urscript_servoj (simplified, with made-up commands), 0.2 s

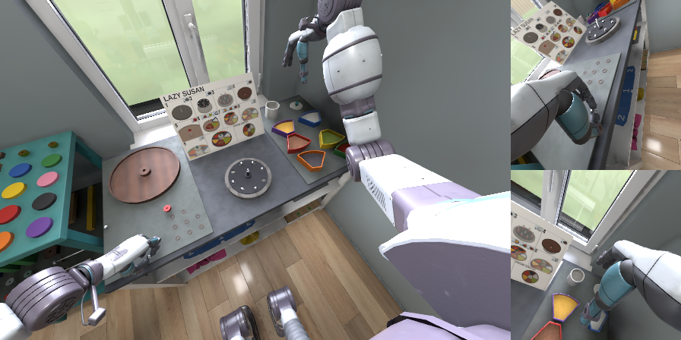R joints 68 32 -1 96 33 -99 4, 808 -437 323, -1 0 -100, 100 0 -1, 119, tips 21 -14 152, 30 130 154, 6 130 155. L joints 6 78 -21 134 41 -33 13, 404 285 17, 0 1 -100, -71 70 1, 2, tips 24 -41 133, 27 -73 135, 8 -54 86. Torso joints 437. Base. Head -22 56. Camera 202 -26 673, 51 -20 -83, -37 -93 0
right: servoj([1.1897, 0.5644, -0.0095, 1.6780, 0.5687, -1.7293, 0.0627])
right: rq_move(0)
right: set_thumb([0.021, -0.014, 0.152])
right: set_index([0.030, 0.130, 0.154])
right: set_middle([0.006, 0.130, 0.155])
left: servoj([0.0998, 1.3687, -0.3736, 2.3369, 0.7205, -0.5779, 0.2189])
left: rq_move(250)
left: set_thumb([0.024, -0.041, 0.133])
left: set_index([0.027, -0.073, 0.135])
left: set_middle([0.008, -0.054, 0.086])
set_torso([0.437])
set_base([0.000, 0.000, 0.0000])
set_head([-0.3756, 0.9858])

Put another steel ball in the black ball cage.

left: servoj([0.1047, 1.3112, -0.3474, 2.3785, 0.6069, -0.6847, 0.3857])
left: rq_move(255)
left: set_thumb([0.024, -0.042, 0.132])
left: set_index([0.027, -0.072, 0.135])
set_base([0.000, 0.000, 0.0002])
set_head([-0.3728, 0.9857])
